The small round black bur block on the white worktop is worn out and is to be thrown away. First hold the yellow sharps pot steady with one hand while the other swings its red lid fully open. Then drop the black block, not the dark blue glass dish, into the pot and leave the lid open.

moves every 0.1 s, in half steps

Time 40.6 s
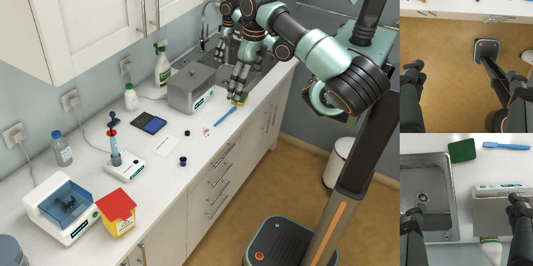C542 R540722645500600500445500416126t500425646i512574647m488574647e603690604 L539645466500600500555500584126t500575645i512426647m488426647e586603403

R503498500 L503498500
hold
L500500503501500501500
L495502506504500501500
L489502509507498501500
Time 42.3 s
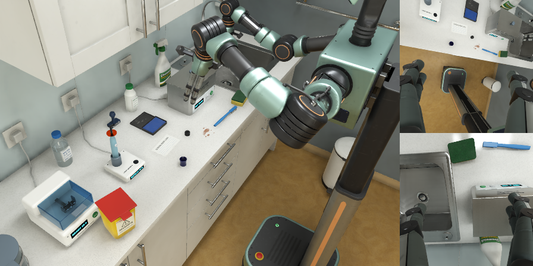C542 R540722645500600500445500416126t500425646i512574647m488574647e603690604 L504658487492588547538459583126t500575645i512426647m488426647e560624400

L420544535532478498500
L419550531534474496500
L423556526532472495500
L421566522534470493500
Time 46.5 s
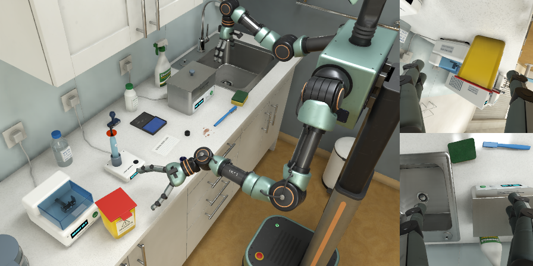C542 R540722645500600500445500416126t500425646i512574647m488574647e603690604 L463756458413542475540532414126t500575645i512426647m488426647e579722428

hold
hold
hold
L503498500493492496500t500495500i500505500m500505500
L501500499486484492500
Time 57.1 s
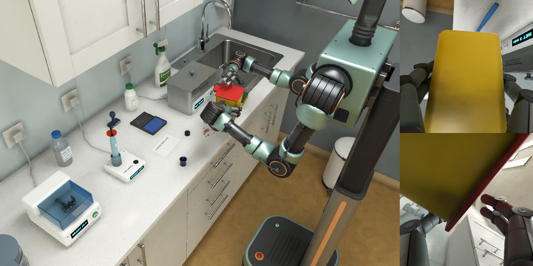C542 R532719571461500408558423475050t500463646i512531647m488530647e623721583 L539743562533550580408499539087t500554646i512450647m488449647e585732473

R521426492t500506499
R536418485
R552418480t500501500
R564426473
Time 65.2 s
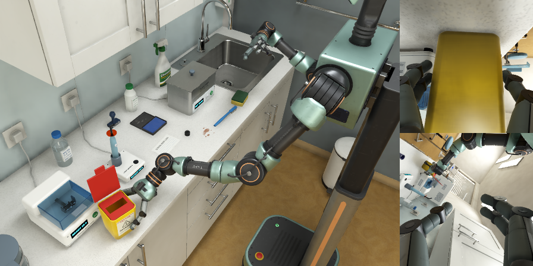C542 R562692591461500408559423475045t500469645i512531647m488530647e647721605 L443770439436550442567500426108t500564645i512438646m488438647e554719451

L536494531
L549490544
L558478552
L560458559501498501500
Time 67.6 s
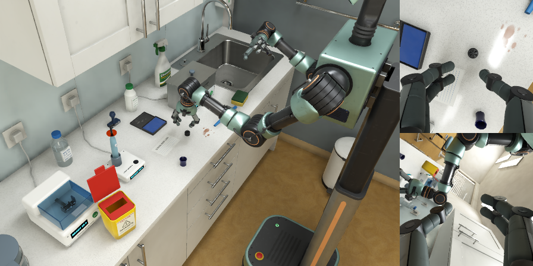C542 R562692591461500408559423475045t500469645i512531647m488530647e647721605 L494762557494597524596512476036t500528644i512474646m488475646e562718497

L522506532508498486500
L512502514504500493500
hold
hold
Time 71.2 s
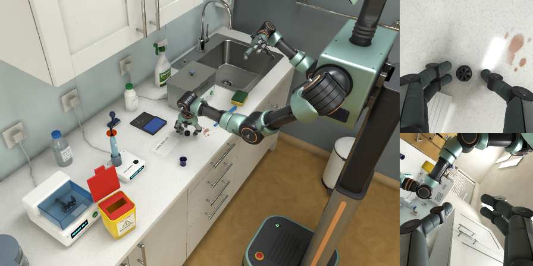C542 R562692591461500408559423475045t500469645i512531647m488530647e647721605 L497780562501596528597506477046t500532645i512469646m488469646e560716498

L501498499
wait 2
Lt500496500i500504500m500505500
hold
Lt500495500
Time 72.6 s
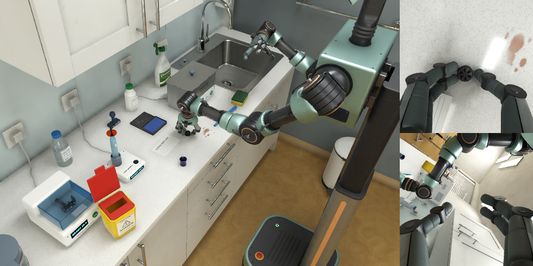C542 R562692591461500408559423475045t500469645i512531647m488530647e647721605 L497780562501596528597506477023t500520645i512480646m488481646e560716498

Lt500496500i500504500m500504500
Lt500501500i500504500m500502500
Lt500497499i500501500m500502499
Lt500487495i500508497m500510496
Lt500477490i500514494m500516494
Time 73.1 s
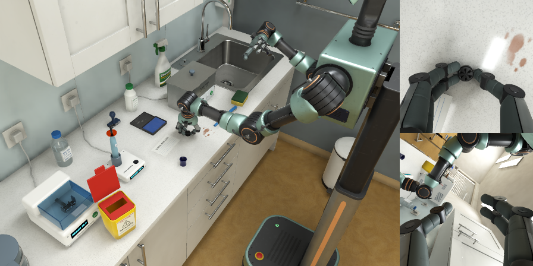C542 R562692591461500408559423475045t500469645i512531647m488530647e647721605 L497780562501596528597506477019t500518645i512483646m488483646e560716498

Lt500475488i500518493m500519493
Li500518493m500519493
hold
Lm500519492
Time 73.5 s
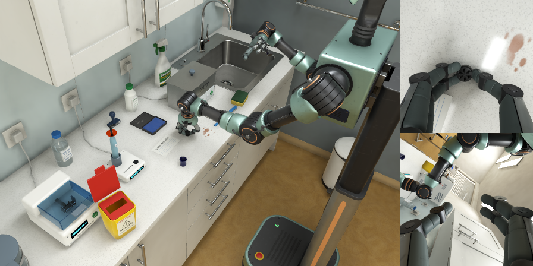C542 R562692591461500408559423475045t500469645i512531647m488530647e647721605 L497780562501596528597506477016t500516644i512483646m488483646e560716498

hold
L501488499
L501464499
L496442493501498501500
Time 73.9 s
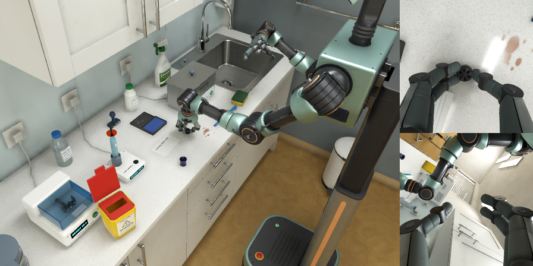C542 R562692591461500408559423475045t500469645i512531647m488530647e647721605 L497776562501596528597506477015t500516644i512483646m488483646e561716498

L485428481504496501500
L469430460506494500500
L451444432508492500500
L442460410508488497500
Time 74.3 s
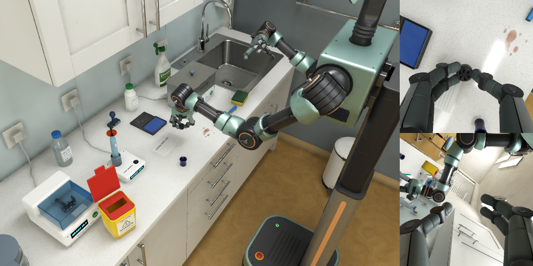C542 R562692591461500408559423475045t500469645i512531647m488530647e647721605 L489763552499595533598507483015t500516644i512483646m488483646e557717492

L447474393504486493500
L454478383498484487500
L464478381495482485500
L469474384494480483500
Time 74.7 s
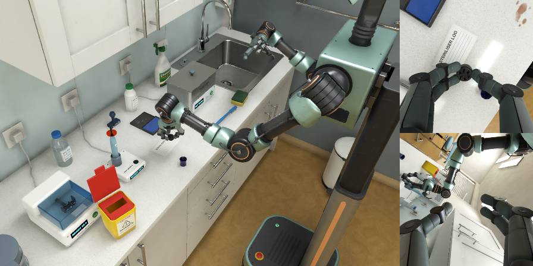C542 R562692591461500408559423475045t500469645i512531647m488530647e647721605 L479758527503595531600498496015t500516644i512483646m488483646e548716475

L475472381492480482500
L478470383490480482500
L479466382488480481500
L482464382490478482500
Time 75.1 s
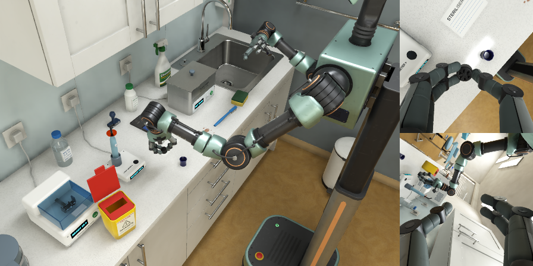C542 R562692591461500408559423475045t500469645i512531647m488530647e647721605 L474752502512596526598484511015t500516644i512483646m488483646e541709460

L484460383490476485500
L485456382490476485500
L486454383490474485500
L484454386491472489500
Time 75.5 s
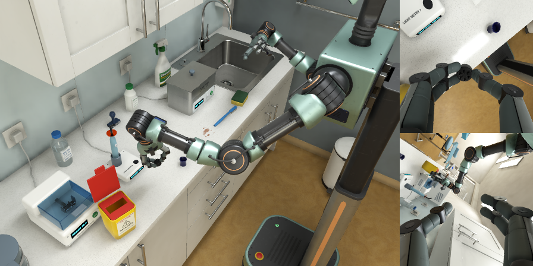C542 R562692591461500408559423475045t500469645i512531647m488530647e647721605 L470743477518596522592475531015t500516644i512483646m488483646e536701447

L479452385493472493500
L472458389494472500500
L461462389496470507500
L450472401498474514500t500479490i500518492
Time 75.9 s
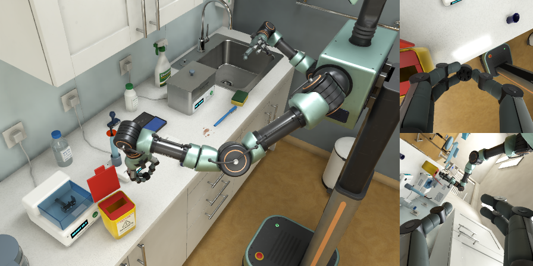C542 R562692591461500408559423475045t500469645i512531647m488530647e647721605 L462735453512597522583478551015t500516644i512483646m488483646e534691435

L441484414497478524500
L434494430497484530500
L438502447497490533500
L444506461495494531500
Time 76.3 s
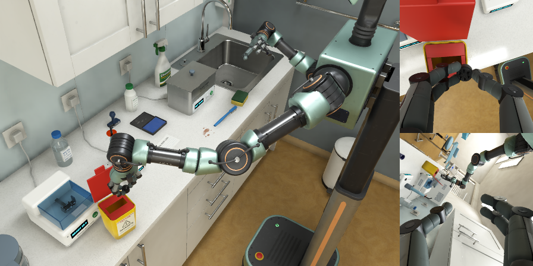C542 R562692591461500408559423475045t500469645i512531647m488530647e647721605 L447734439490597521580496560015t500516644i512484645m488483646e532685431

L457506473495498526500
L468504484495500520500
L487500493
hold
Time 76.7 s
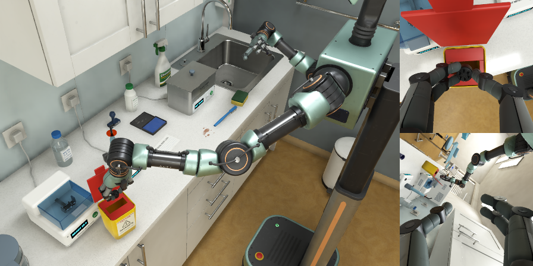C542 R562692591461500408559423475045t500469645i512531647m488530647e647721605 L441736436479596519580506560015t500516644i512484645m488483646e532685431

hold
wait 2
L504496504
L506496505
hold
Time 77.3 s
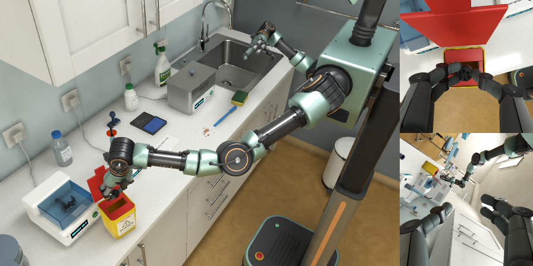C542 R562692591461500408559423475045t500469645i512531647m488530647e647721605 L441735437479596518580506560015t500516644i512484645m488483646e533685430

hold
L503518497
L503538494
L503544497
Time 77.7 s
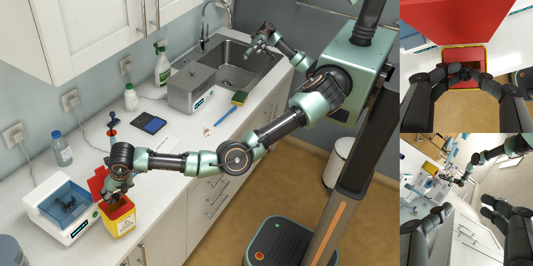C542 R562692591461500408559423475045t500469645i512531647m488530647e647721605 L441741436479596519580506560015t500516644i512484645m488483646e533686431

L501538499
L504532501
L504522501
L504512501
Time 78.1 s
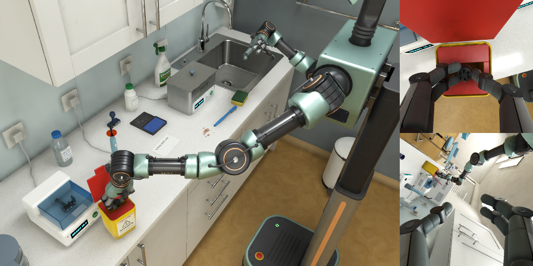C542 R562692591461500408559423475045t500469645i512531647m488530647e647721605 L440748436479596519580506560015t500516644i512484645m488483646e532688434

hold
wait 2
Lt500489496i500509497m500510497
Lt500501500i500501500m500501500
Lt500501500i500499500m500499500
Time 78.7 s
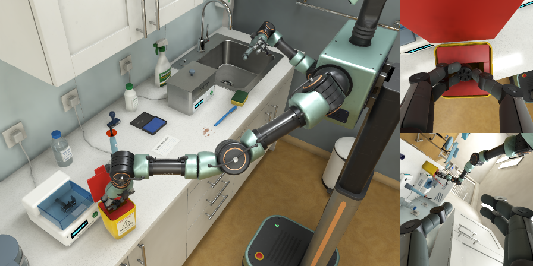C542 R562692591461500408559423475045t500469645i512531647m488530647e647721605 L440748436479596518580506560017t500517645i512483646m488483646e532688434

Lt500502500i500497500m500497500
Lt500502500i500496500m500496500
Lt500508500i500492500m500492500
Lt500509500i500491500m500492500
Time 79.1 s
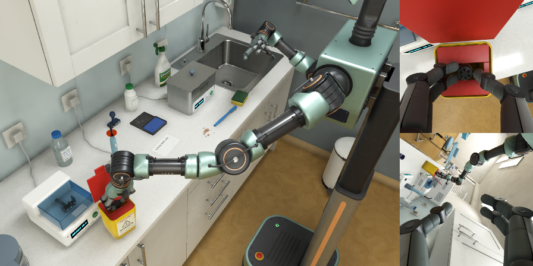C542 R562692591461500408559423475045t500469645i512531647m488530647e647721605 L440748436479596519580506560025t500521645i512479646m488479646e532688434

Lt500507500i500494500m500494500
hold
hold
L504478501
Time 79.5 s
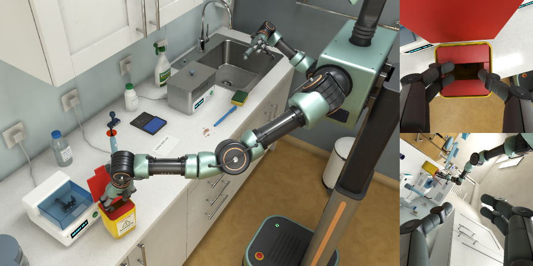C542 R562692591461500408559423475045t500469645i512531647m488530647e647721605 L440748436479596518580506560037t500528645i512473646m488473646e532688434

L504448501
L514428488t500509500i500491500m500491500
L530424471t500511500i500489500m500489500
L541438462
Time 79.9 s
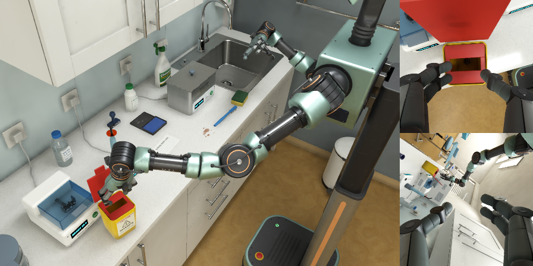C542 R562692591461500408559423475045t500469645i512531647m488530647e647721605 L443736433479596518580506560049t500534645i512468646m488467647e535685427

L543450460
L536464465
L527474474
L519482485
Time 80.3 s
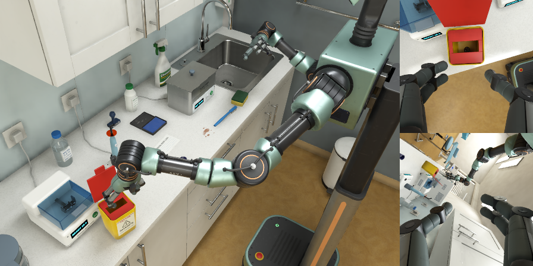C542 R562692591461500408559423475045t500469645i512531647m488530647e647721605 L450728426479596518580506560059t500538645i512463646m488462646e541679414

L513488495
hold
hold
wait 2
L504498498
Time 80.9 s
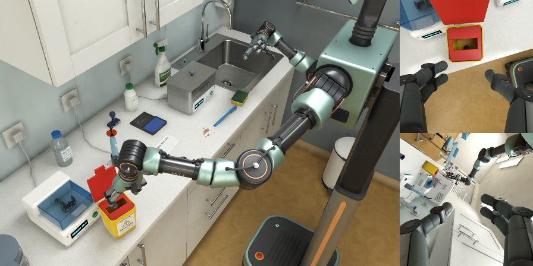C542 R562692591461500408559423475045t500469645i512531647m488530647e647721605 L451727425479596519580506560059t500538645i512463646m488462646e543678412

hold
hold
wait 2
L506498500
hold
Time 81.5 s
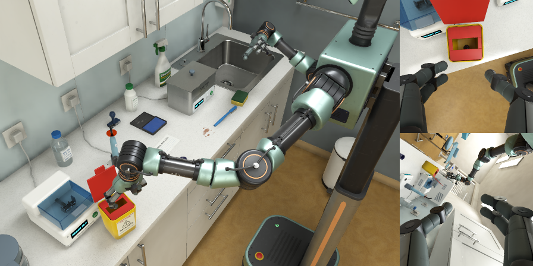C542 R562692591461500408559423475045t500469645i512531647m488530647e647721605 L451727425479596519580506560059t500538645i512463646m488462646e543678412

hold
hold
hold
hold
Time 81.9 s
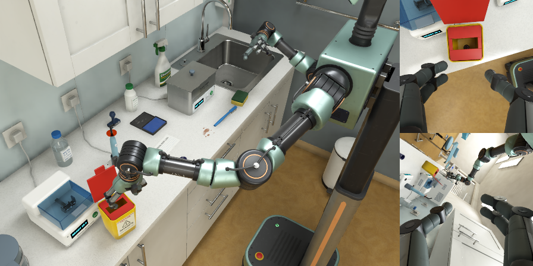C542 R562692591461500408559423475045t500469645i512531647m488530647e647721605 L451727425479596519580506560059t500538645i512463646m488462646e543678412

hold
hold
hold
hold
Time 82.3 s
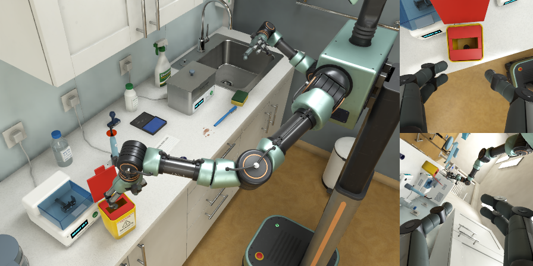C542 R562692591461500408559423475045t500469645i512531647m488530647e647721605 L451727425479596519580506560059t500538645i512463646m488462646e543678412

done
